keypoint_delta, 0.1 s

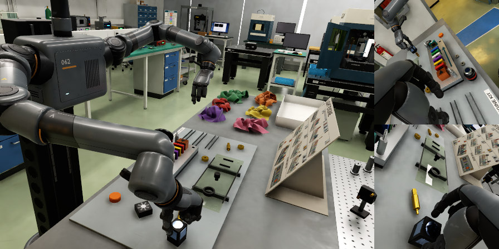R 16 482 487, 1 100 0, 70 0 72, 28, tips 17 16 123, 26 77 125, 6 44 74, -13 40 66. L 72 356 1092, 0 100 0, 28 0 96, 12, tips 17 -26 124, 25 -66 125, 6 -44 75, -13 -40 67. Base. Camera 545, 3 40 92, 100 -7 0

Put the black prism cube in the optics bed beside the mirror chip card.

R500507499509501510492500493t500507499i500494499m500500500r500500499 L500500500499500496501500505t500500500i500501500m500500500r500500500 B500500500
